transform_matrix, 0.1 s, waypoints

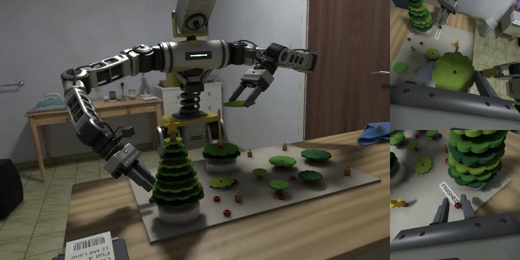R 517 -332 62, 36 61 -71, 87 -50 0, 29. L 400 20 234, -2 -71 -71, -100 2 0, 92. Base. Camera 1219 -460 377, -91 34 -24, 37 93 -6
right matrix: 0.351 0.866 0.357 0.517 0.612 -0.500 0.612 -0.332 0.709 0.004 -0.705 0.062; gripper: 0.029
left matrix: -0.011 -1.000 -0.015 0.400 -0.709 0.018 -0.705 0.020 0.705 0.003 -0.709 0.234; gripper: 0.092
base: 0.000 0.000 0.000

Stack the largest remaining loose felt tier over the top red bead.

right matrix: 0.351 0.866 0.357 0.517 0.612 -0.500 0.612 -0.332 0.709 0.004 -0.705 0.061; gripper: 0.025
left matrix: -0.009 -1.000 -0.014 0.400 -0.709 0.016 -0.705 -0.004 0.706 0.004 -0.709 0.233; gripper: 0.091
